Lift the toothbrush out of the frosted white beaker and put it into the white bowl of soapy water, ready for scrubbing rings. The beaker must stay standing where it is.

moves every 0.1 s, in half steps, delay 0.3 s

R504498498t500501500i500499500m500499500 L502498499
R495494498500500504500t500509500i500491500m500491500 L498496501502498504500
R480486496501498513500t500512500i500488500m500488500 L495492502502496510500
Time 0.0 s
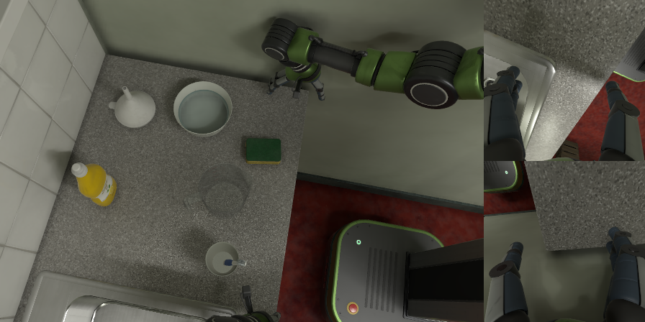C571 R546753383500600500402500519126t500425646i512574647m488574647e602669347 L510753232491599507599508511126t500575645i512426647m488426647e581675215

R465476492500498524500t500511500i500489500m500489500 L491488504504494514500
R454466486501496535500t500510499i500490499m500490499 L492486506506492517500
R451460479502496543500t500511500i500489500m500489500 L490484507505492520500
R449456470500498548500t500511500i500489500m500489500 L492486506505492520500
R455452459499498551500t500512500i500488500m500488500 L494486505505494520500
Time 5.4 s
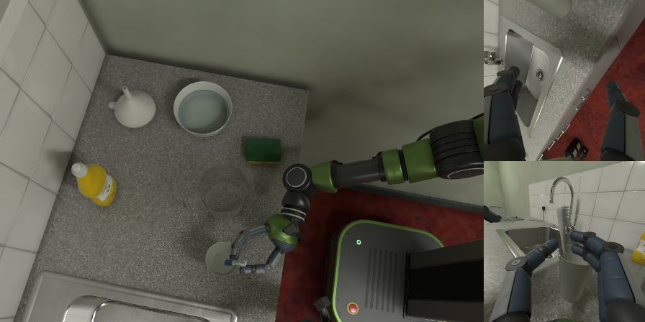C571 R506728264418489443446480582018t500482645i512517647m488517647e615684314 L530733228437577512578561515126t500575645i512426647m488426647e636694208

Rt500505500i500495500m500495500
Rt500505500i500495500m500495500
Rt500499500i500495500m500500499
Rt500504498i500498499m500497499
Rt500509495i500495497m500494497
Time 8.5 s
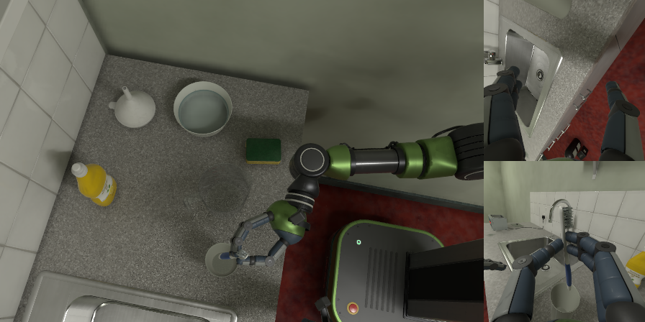C571 R505696265419490442445477580001t500491645i512508646m488510646e627689315 L530733228437577512578561515126t500575645i512426647m488426647e636694208

R441466549549484506500
R445470554550484504500
R451480562551484501500
R459490569551486501500
R467504581552488498500
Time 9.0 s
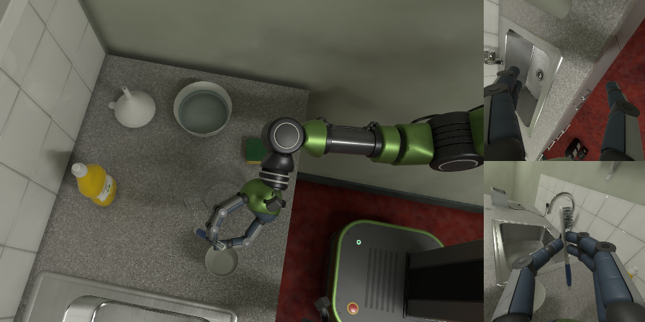C571 R493690272426505433439451563001t500491645i512508646m488510646e612682317 L530733228437577512578561515126t500575645i512426647m488426647e636694208

R475516590553492496500
R481528599552494494500
R485538606552496494500
R488544613552496494500
R490548619552496494500
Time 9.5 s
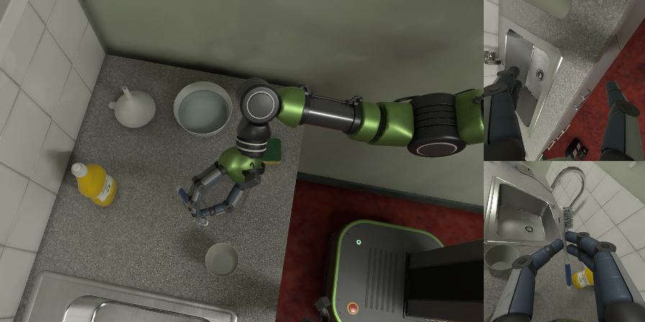C571 R485690285432527432435435539001t500491645i512508646m488510646e598672322 L530733228437577512578561515126t500575645i512426647m488426647e636694208

R491550621553496496500
R492552622554496497500
R492554622554496497500
R491554625555496499500
R492556627553496500500
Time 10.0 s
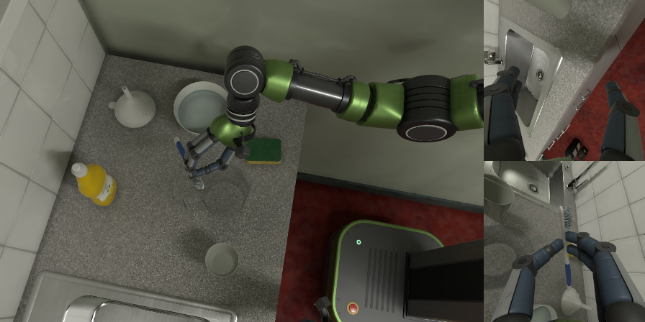C571 R482701310436554445432428509001t500491645i512508646m488510646e591666327 L530733228437577512578561515126t500575645i512426647m488426647e636694208

R493556624553494500500
R494558626554496502500
R495558623554496502500
R495558619554494502500
R497558614554494502500
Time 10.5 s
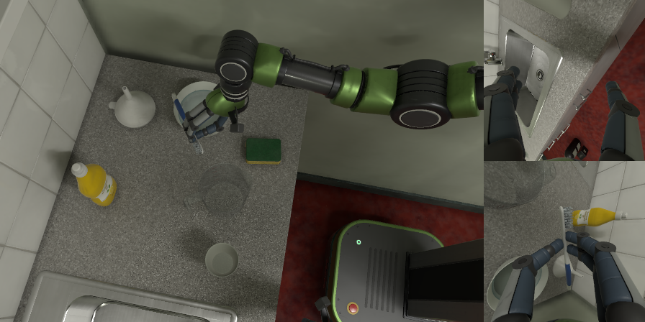C571 R480713336438570466432430480001t500491645i512508646m488510646e588661332 L530733228437577512578561515126t500575645i512426647m488426647e636694208

R497554600552494503500
R501552583547494503500
R500546557543494502500
R502540534536496501500
R501530513529496502500
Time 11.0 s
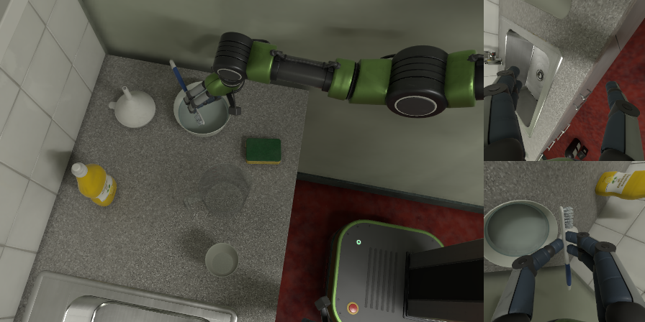C571 R478725360438577490434441454001t500491645i512508646m488510646e584656336 L530733228437577512578561515126t500575645i512426647m488426647e636694208

R503520503521498502500
R504512498513500500500
R505506498507500501500t500511495i500490495m500490496
R504500498
hold
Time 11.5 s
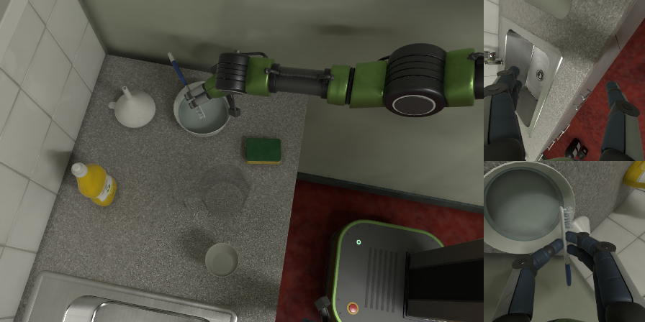C571 R478732366437577504436451441001t500491645i512508646m488510646e582653334 L530733228437577512578561515126t500575645i512426647m488426647e636694208

hold
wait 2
R505496498
R508496499
hold
hold
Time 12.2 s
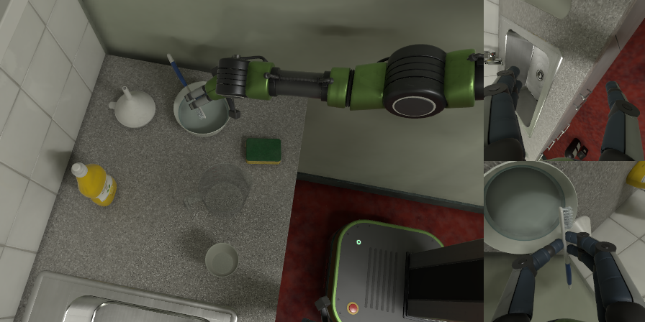C571 R477733366437577506436452439001t500491645i512508646m488510646e582652334 L530733228437577512578561515126t500575645i512426647m488426647e636694208

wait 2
L502500499
R504506498e494500501 L502510499e498510501
R505522498e494518501 L502524499e498526501
R505542498e490526502 L504544498e500540500
R504558498e482522504 L502560499e500548500
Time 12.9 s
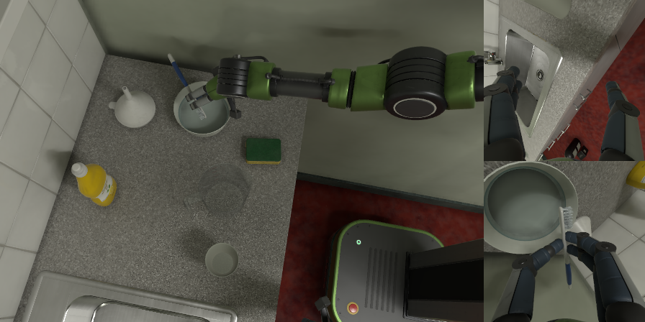C571 R478733366437577506436453439001t500491645i512508646m488510646e583654334 L530733228437577512578561515126t500575645i512426647m488426647e636694208

R504556498e486530502 L502560499e500552500
R504552498e490536502 L502554499e498552501
R504548498e494542501 L502550499e498552501
R504546500e496546500 L502548499e498554501
R506538499e505562498 L502540499e496554500
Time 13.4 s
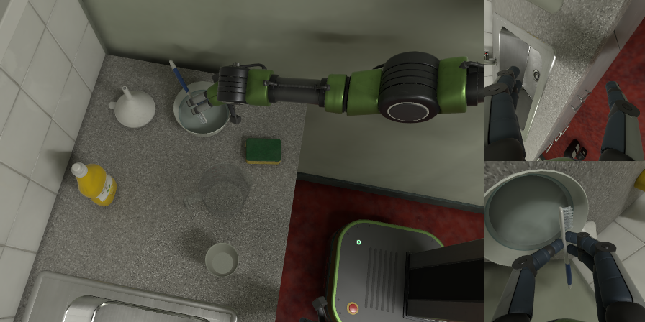C571 R478742366437577506436453439001t500491645i512508646m488510646e581658334 L530742228437577512578561515126t500575645i512426647m488426647e636701208

Re506554499 Le496538500
hold
hold
hold
hold
